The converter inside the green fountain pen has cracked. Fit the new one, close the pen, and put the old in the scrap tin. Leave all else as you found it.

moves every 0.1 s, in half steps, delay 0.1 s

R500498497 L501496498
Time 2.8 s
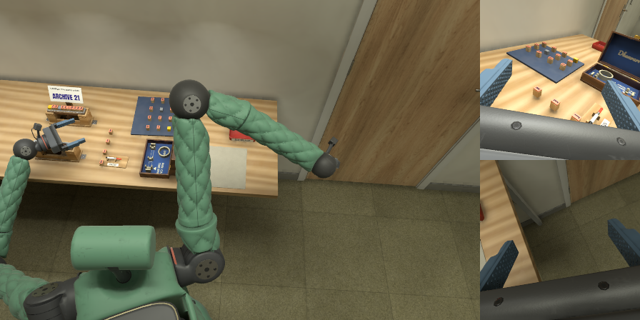C557 R600809452519575563596499472110e480709430 L352835497584507554554501416110e276895364

R501494498 L501494498
R501488498e492496507 L500488497e505494504
R501478498e494484508 L500478497e505482504
R500468497e494476508 L500468497e505472504
R501462496e491470508 L501462498e505466504
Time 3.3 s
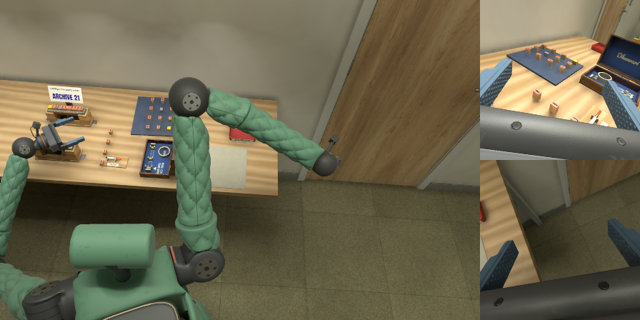C557 R600806452519575563596499472110e480707430 L352832497584507554554501416110e276892364

R501452498e490464507 L501452498e504460508
R501444498e486462505 L501444498e503454510
R500450497e488466506 L500448497e504458508
R500456497e491466508 L500454497e504460505
R501458498e493466510 L501458498e505462504
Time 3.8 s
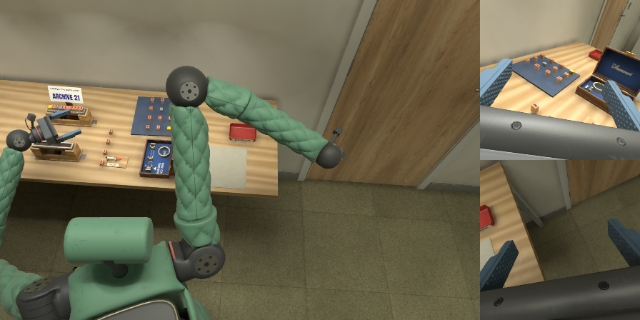C557 R600793452520575563596499472110e479696430 L352819497584507554554501416110e276881364

R501458498e491466508 L501456498e505462506
R500458497e490466507 L500456497e505462506
R500458497e492466507 L500456497e506462505
R501456498e492466507 L500456497e505462506
R502460497e491468508 L501460498e505464506
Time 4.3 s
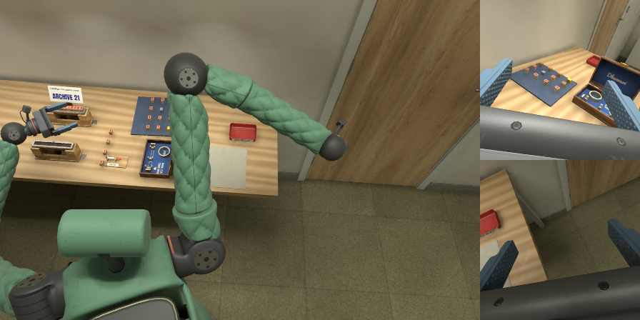C557 R599782452519575563596499472110e479684430 L352807497584507554554501416110e276869364

R500462497e493468510 L501460498e505464506
R500460497e491466508 L501458498e506462505
R501454498e491464508 L500454497e504460505
R502456497e491466508 L500456497e504462505
R501458496e491468508 L500456497e505462506
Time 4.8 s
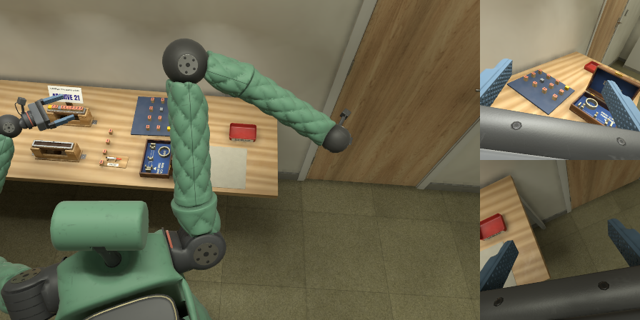C557 R600771452519575563596499472110e479673430 L352796497584507554554501416110e276858364

R500458497e491466508 L501456498e505462506
R501456498e490466507 L501456498e505462506
R501458498e491468508 L501460498e505464506
R500460497e491468508 L500458497e506464505
R500458497e490466510 L501456496e505462506
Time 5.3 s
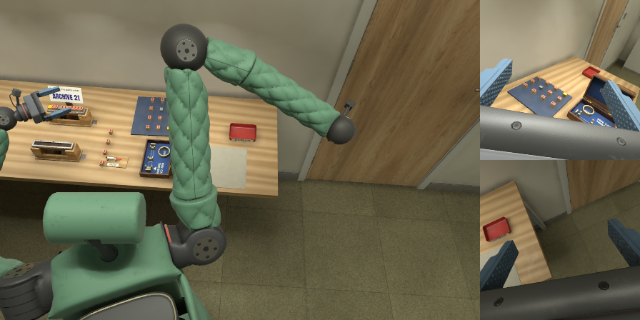C557 R600759452519575563596499472110e479662430 L352785497584507554554501416110e276847364

R501456498e491466508 L502456497e505460506
R501460498e493466510 L501460498e506464505
R501470496e496468512 L500470497e509468502
R501478496e494478511 L500478497e506478502
R501488498e493496510 L500488497
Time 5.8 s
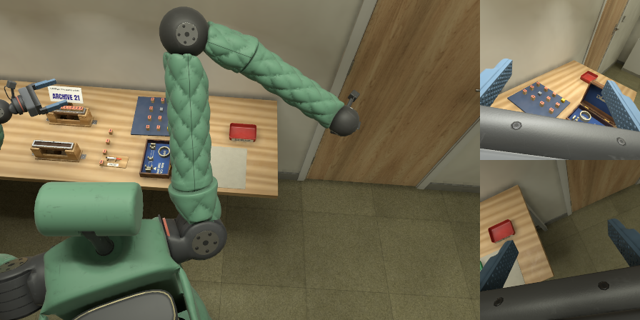C557 R600750452519575563596499472110e480651430 L352776497584507554554501416110e276836364

hold
hold
hold
R501496496
hold
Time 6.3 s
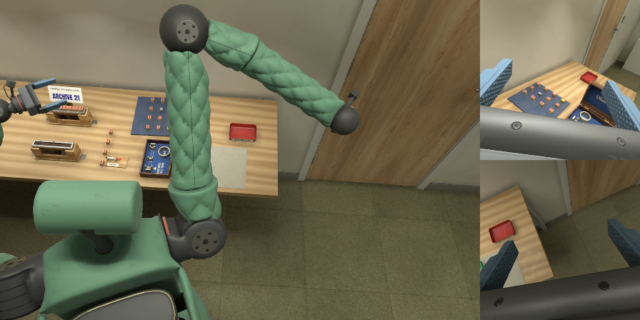C557 R600749453519575563596499472110e480649430 L352775497584507554554501416110e276835363

B500500495
L501496498 B500500484
B500500470
B500500457
B500500446
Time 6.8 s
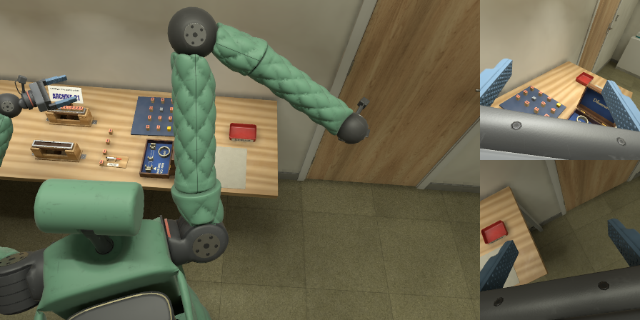C557 R608749441524575562594499465110e486649428 L364775503587507549549501413110e278835371

B500500438
B500500430
B500500428
B500500429
B500500432
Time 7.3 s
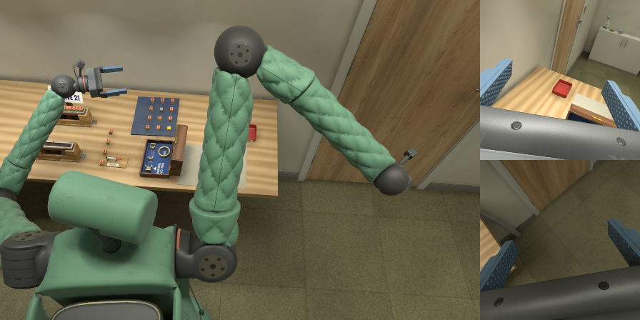C557 R635749395538575554582499443110e511649413 L414775515597507525525501403110e296835408

B500500440
B500500450
B500500460
B500500474
B500500489
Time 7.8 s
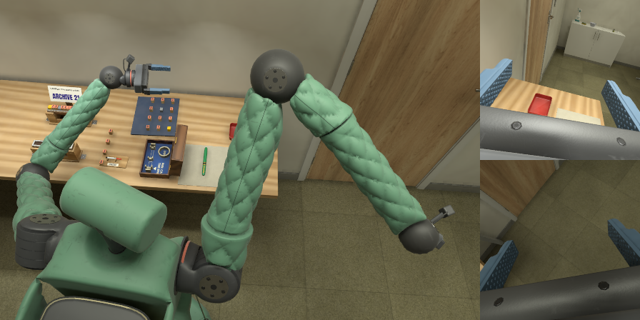C557 R647750355548575546570499428110e531649396 L453775516600507506506501400110e320835436

hold
hold
hold
hold
hold
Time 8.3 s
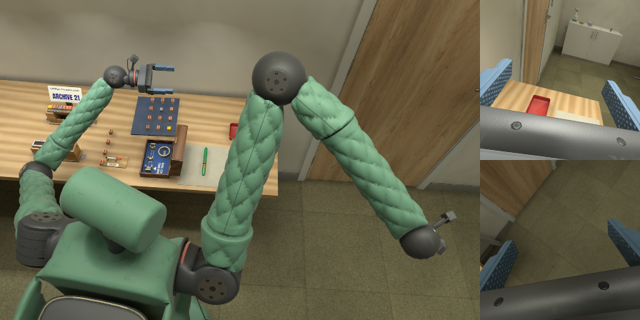C557 R646749353549575545569499428110e532649394 L455775516600507505505501400110e322835439

hold
hold
L498500499504498501500
L499500502509498502500
L500500503512498501500
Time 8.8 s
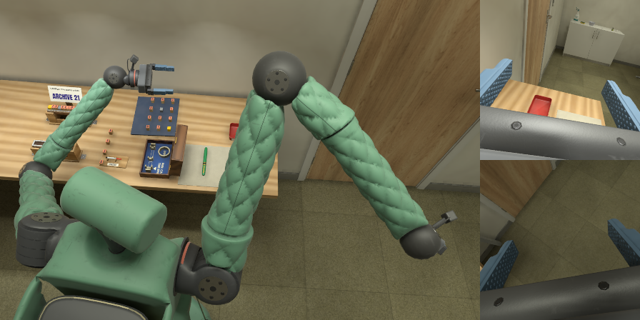C557 R647749353549575545569499428110e532649394 L455775516600507506506504400110e322835438

L499500504513496502500
L499504504518496503500
L498504506520496503500e502498501
L500504507522494504500
L498504509525494506500
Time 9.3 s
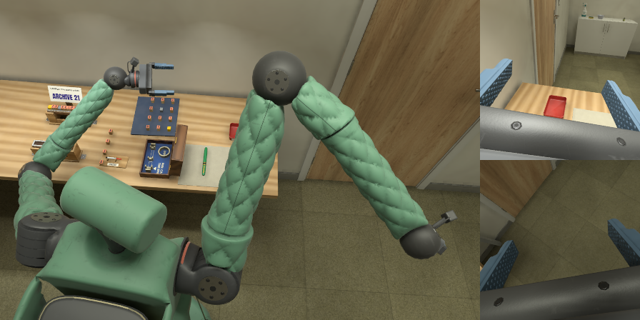C557 R647749353549575545569499428110e532649394 L455777519599509511509520402110e321835438

L497506510530494507500
L497506510534494508500e502500501
L497508510537494508500e499498502
L498506513538492509500
L496506515542492511500
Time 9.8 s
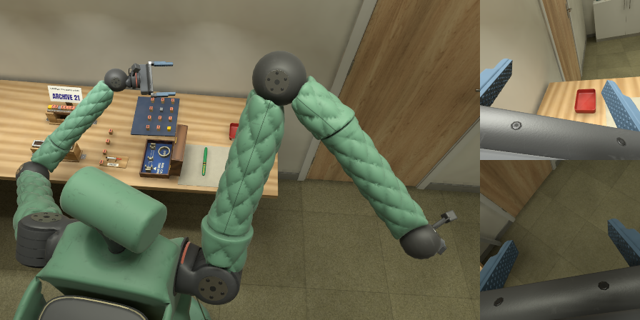C557 R647749353549575545569499428110e532649394 L455779522597511520512549414110e319834437

L495506514545492514500
L495506514545492514500e496498499
L494506515549492514500e496496499
L494504515552492517500e498498499
L492504514556492519500e498500499
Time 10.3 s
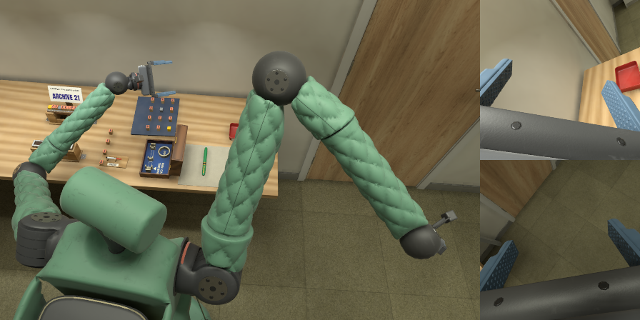C557 R647749353549575545569499428110e532649394 L453782527594512532509583445110e317833436

L492504514557492520500e496500499
L492502514559492522500e496500499
L492498511562492524500e497498498
L491498508562492527500e497498498
L491498508564492528500e494498498
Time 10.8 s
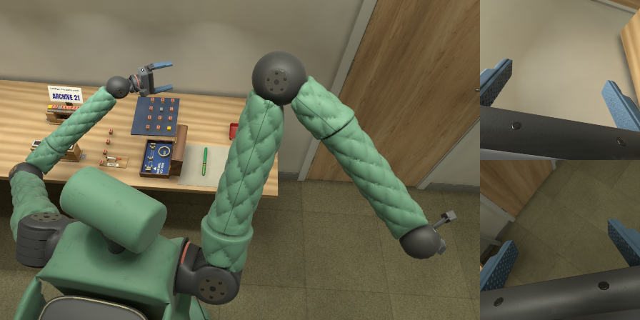C557 R647749353549575545569499428110e532649394 L451783531589509545490600500110e314833435

L491498508566492529500e494498498
L491494506569492532500e494496498
L490492503570492533500e494496498
L490490503569492534500e491494498
L490488500571492536500e491492498
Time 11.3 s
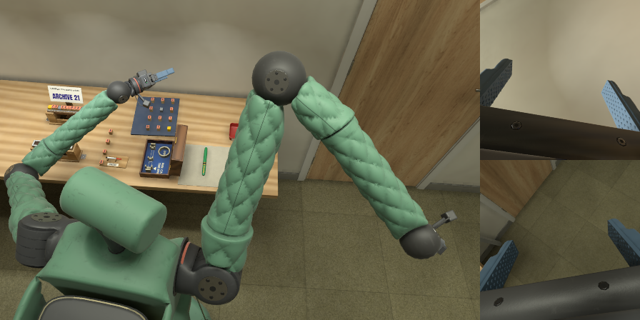C557 R647749353549575545569499428110e532649394 L449783534583501555462573557110e311832433

L490484497571492536500e488490499
L488482496572492534500e488490499
L489478494574490535500e487488500
L489478492574490538500e487486500
L490478487574490538500e486486499
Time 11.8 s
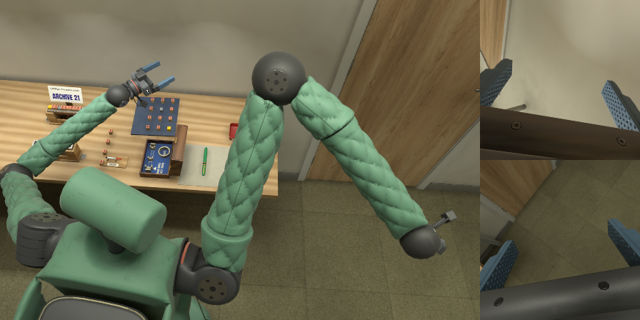C557 R646749353549575545569499428110e532649394 L446778533580489559441505581110e307829432

L492478484577488538500e486484499
L494480481577488538500e486484499
L496482479574488538500e487484500
L495484476574488538500e486484499
L498484473575488537500
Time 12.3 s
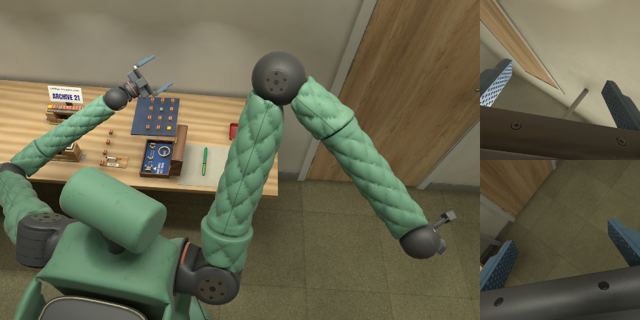C557 R646749353549575545569499428110e532649394 L444774529580477555446432550110e302826430

L497484470576486535500
L498488469575486534500
L501492466576488535500
L502494464576488535500e484478501
L502496464573488532500
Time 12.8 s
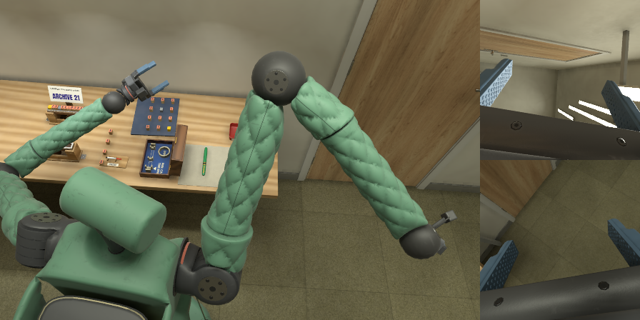C557 R646749353549575545569499428110e532649394 L444771521583468545473405482110e298823428

L502498461574488531500
L503500460573488530500e488486499
L503504460572490527500e488484499
L503508460572490527500e488484499
L503512460571490526500e491488498
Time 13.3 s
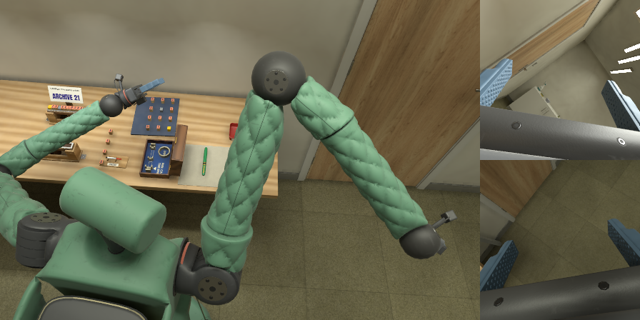C557 R646749353549575545569499428110e532649394 L444772511589465530502438422110e293819426

L503512460570492523500e493488500
L503514460567494520500e493488500
L503516460566494519500e493490500
L502516461566496519500e493490500
L500518463561498518500e494490501
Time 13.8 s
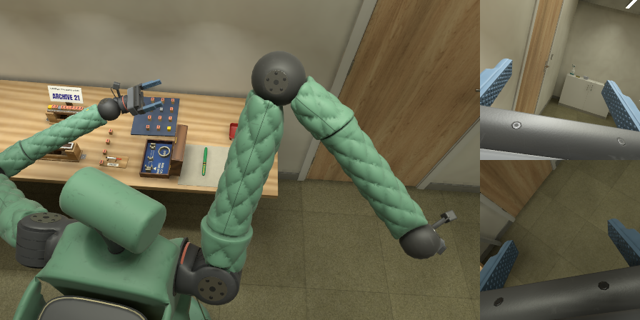C557 R646749353549575545569499428110e532649394 L445777500594469515516500401110e289816424

L500520463561498516500e493490500
L499522464558498513500e496492499
L500520467555500514500e496492499
L498522469553502512500e497492500
L497522470550502510500e497494500
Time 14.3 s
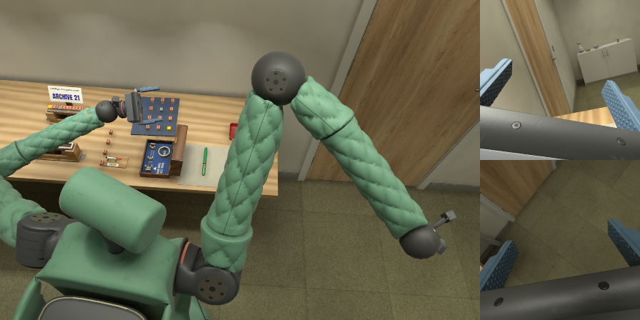C557 R646749353549575545569499428110e532649394 L444783491598478501514555418110e286813423

L497522470548502509500e497494500
L498522473544502508500e497494500
L496520475541504508500e499494502
L495518476540504507500e499496502
L496518479535504506500e499498502
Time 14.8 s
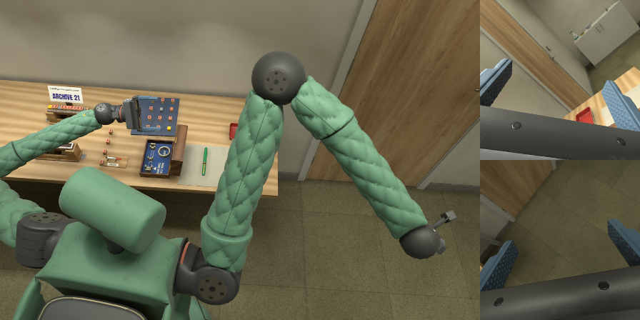C557 R646749353549575545569499428110e532649394 L443790484599488491506586449110e284810421

L497518480534504505500e500498503
L497516480531504506500e500496503
L496514482526504505500e502500501
L496512485525504504500e503500502
L497510488520504503500e502500504
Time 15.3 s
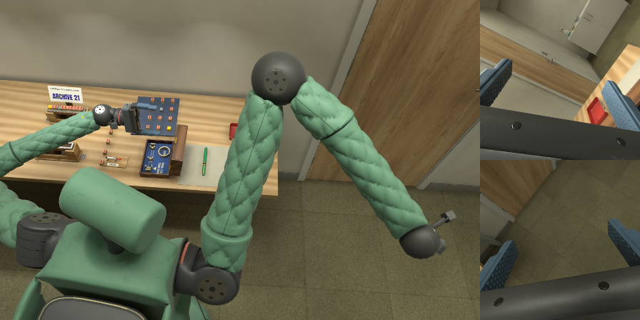C557 R646749353549575545569499428110e532649394 L442795480599495485501597476110e282809420

L498510489518504503500e504500505
L498508489514504501500e504500505
L499504492512502501500e505502504
L499502494508500503500
L501500496504500501500
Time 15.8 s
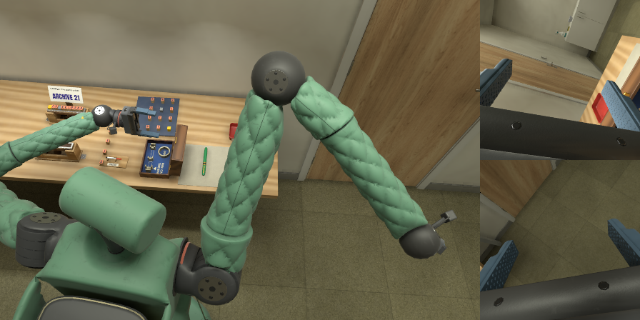C557 R646749353549575545569499428110e532649394 L441798478598499482499600490110e281808419

hold
hold
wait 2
L501496496
L504494495
hold
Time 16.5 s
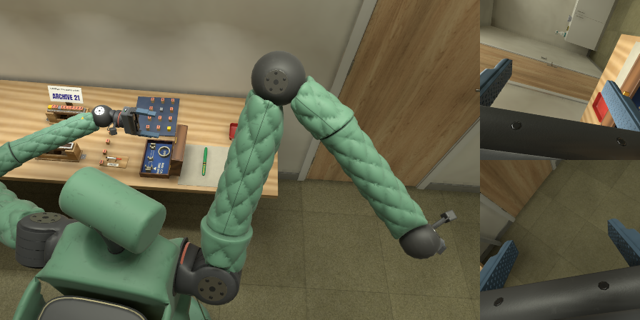C557 R646749353549575545569499428110e532649394 L441798478598500482499600492110e281808419

L502496497
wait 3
R501500498
R501502498
R501502498499500502500
R500504497
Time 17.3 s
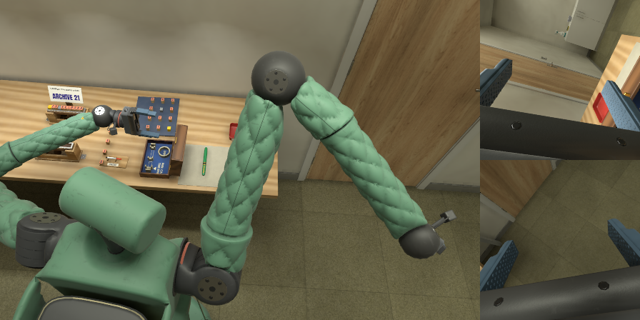C557 R646749354549575545569499428110e532649394 L441798477598500482499600492110e281808419

R500506500499498502500
R499506502498498503500
R499508502496498505500
R499510502496498505500e500520527
R499510502496498505500e500522530
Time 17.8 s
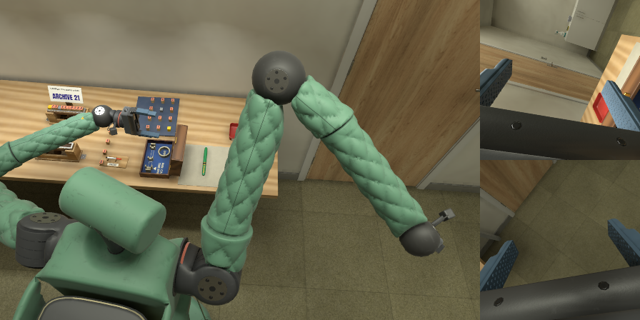C557 R646752355546578544570499429110e533651396 L441798477598500482499600492110e281808419

R498512503495498504500
R496514502495498504500
R496516502495498506500
R496516502495498506500e503524532
R495518504494498505500e501528536
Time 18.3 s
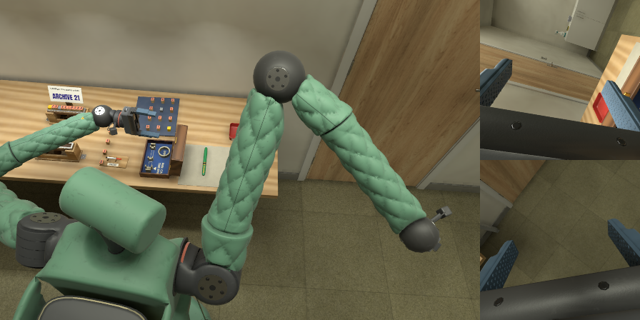C557 R645755356541582541572499430110e534654401 L441798477598500482499600492110e281808419

R495522504492498507500e501528536
R495522504493498510500e502530534
R493522502493498510500e504532535
R493524502491498508500e502534537
R492526501490498510500e501536538
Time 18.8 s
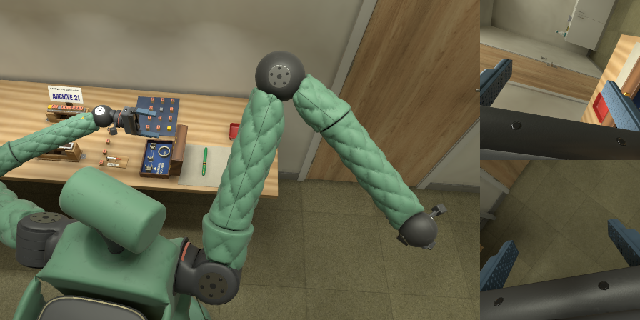C557 R643762358534587535573499432110e536661408 L441798478598500482499600492110e281808419

R492528501490498510500e501538538
R492528501490496510500e503540540
R490528500490496510500e503540540
R488530499489498512500e503544540
R488530499488498513500e503546540
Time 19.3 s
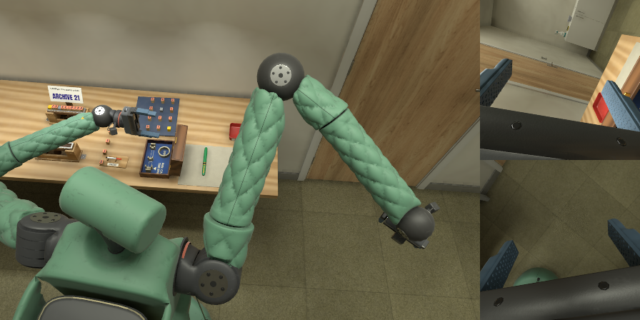C557 R640770359525593527575499434110e538669416 L441798478598500482499600492110e281808419

R490532497488498513500e503550542
R488534496488500513500e504552541
R486534492485500514500e503552540
R484534491485500514500e502554541
R484536491485500514500e503558540
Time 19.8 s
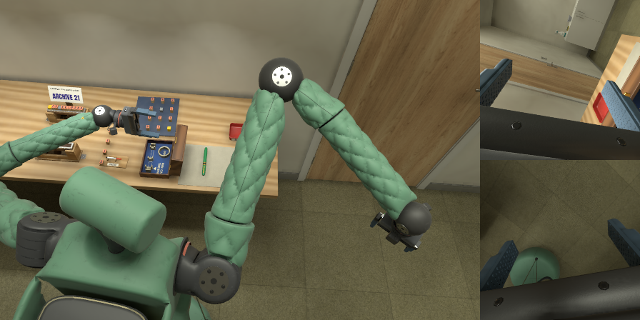C557 R636779359512598515575500434110e540680425 L441798478598500482499600492110e281808419

R484536491484500515500e503562540
R484534488484500515500e501562538
R482536487484500515500e502566537
R482536484482500517500e502568537
R482534481482500517500e502570537
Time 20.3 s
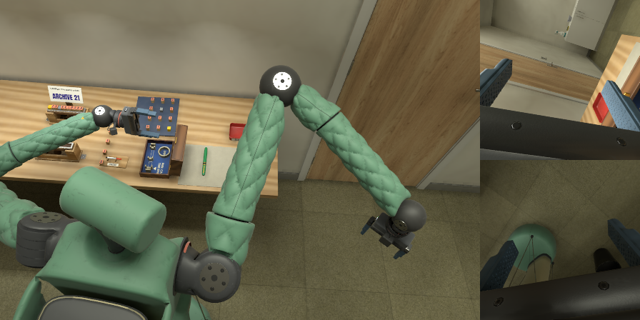C557 R631789356498600499575501434110e543695433 L441798477598500482499600492110e281808419

R480534480481502516500
R480536477480502517500
R480534477480502517500e500578533
R481532476478504516500
R479530474478504516500
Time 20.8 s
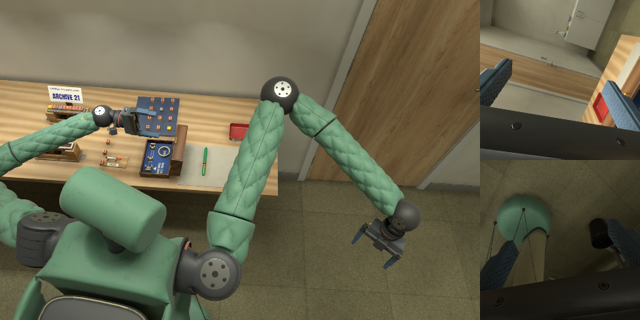C557 R625799351482596480574500433110e545713441 L441798477598500482499600492110e281808419

R479530472477504518500
R478528469475504516500e496588525
R477526468475506516500e499594522
R477524468474506518500e500590517
R478522466474506518500e499588514
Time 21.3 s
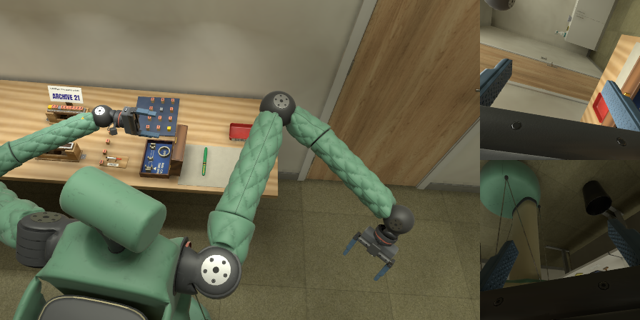C557 R619807343466585461571496430110e547734446 L441798478598500482499600492110e281808419

R478522463472506517500
R480518463471506516500
R480516463471506516500
R479514462471506516500
R477512460471508516500e497598498
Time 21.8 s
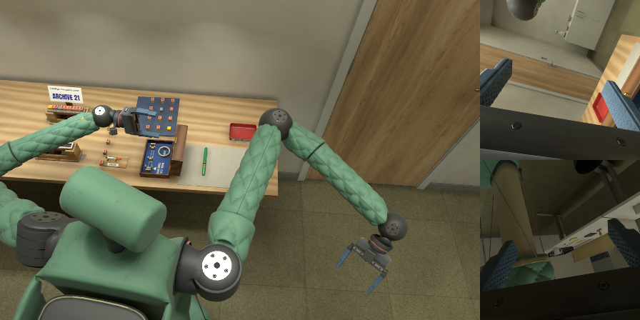C557 R613813334451565442568487428110e549757448 L441798477598500482499600492110e281808419

R480508460468508516500
R482506461468506516500
R483504462468506516500
R482502461466508515500
R483500462465508514500
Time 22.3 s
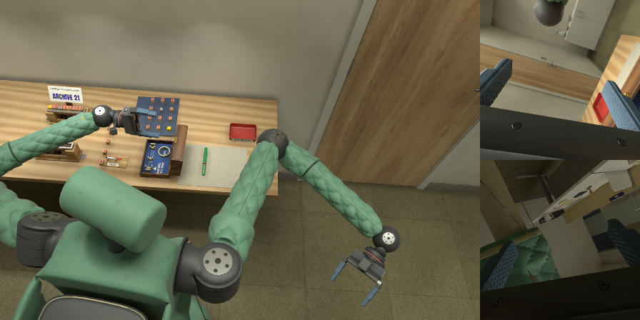C557 R607815324439537430566475429110e549782446 L441798477598500482499600492110e281808419

R486496462463508512500
R489488462462508511500
R491478458457508510500e500592467
R496462455448508509500e506588462
R504436455439508504500e515584454
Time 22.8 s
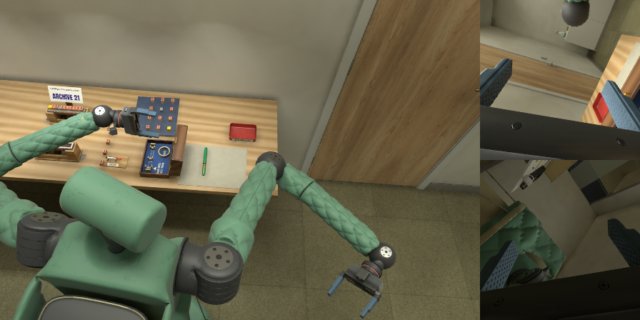C557 R604811313431502428564456437110e550807438 L441798477598500482499600492110e281808419

R512402454427506498500e530582443
R522368461415504493500e545572436
R529344474409500491500e558556433
R532336491409496491500e561540436
R530334507406492495500e562532437
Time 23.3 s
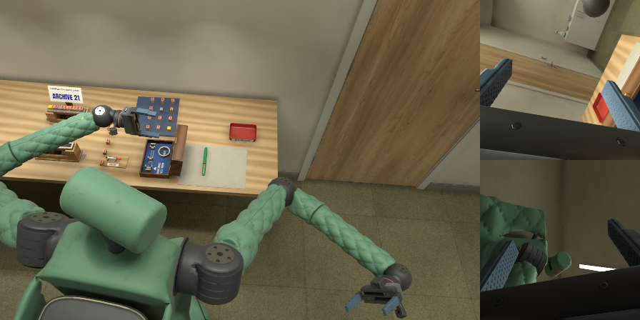C557 R609778304427456448559421484110e562827422 L441798477598500482499600492110e281808419

R526330522406490499500e563526432
R526340535410490503500e560522433
R527346548411490508500e560518430
R526356559412492514500e558516429
R526366569414492518500e558512426
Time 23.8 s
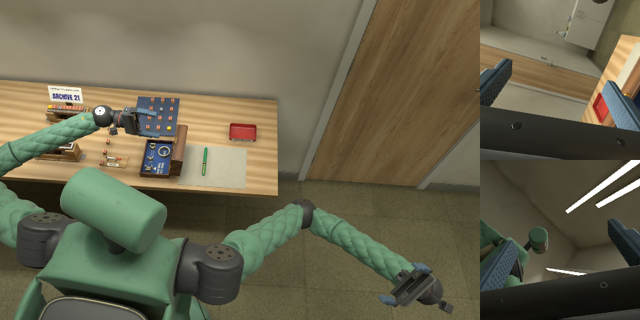C557 R617735314430428494557439555110e582833402 L441798477598500482499600492110e281808419

R529376577416496525500e556510422
R529394582421502528500e550510420
R525414584427510530500e545512416
R522438577438522529500e538518413
R518464566450532520500e528524413
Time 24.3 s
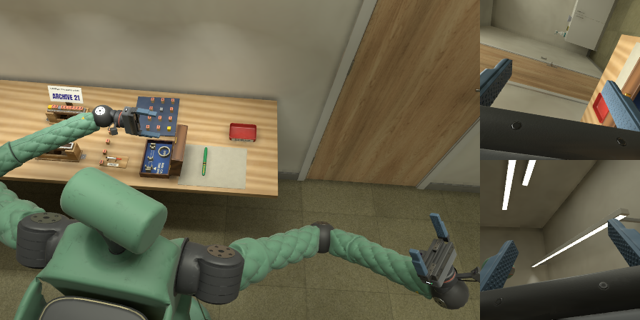C557 R625707336450429550565507576110e598834379 L442798477598500482499600492110e281808419

R512486551462536511500e518528416
R506500535469538504500e511530423
R502508527472540497500e508528426
R500514520477540490500e503526430
R499516514480538487500e500526430
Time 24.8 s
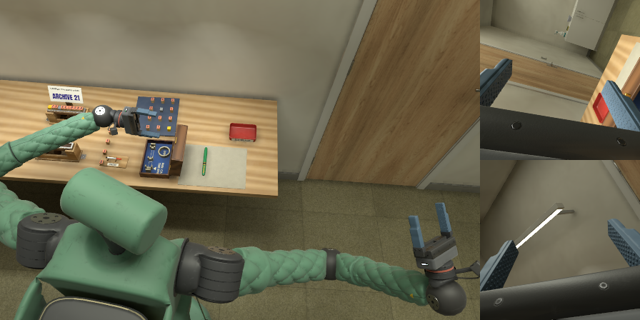C557 R628706349478449583585531542110e604841356 L442798477598500482499600492110e281808419

R499516512478536486500e501522428
R502516511476536485500e501518428
R501516508478534483500e501514428
R500516507476534482500e500510427
R499514504476532482500e500506430
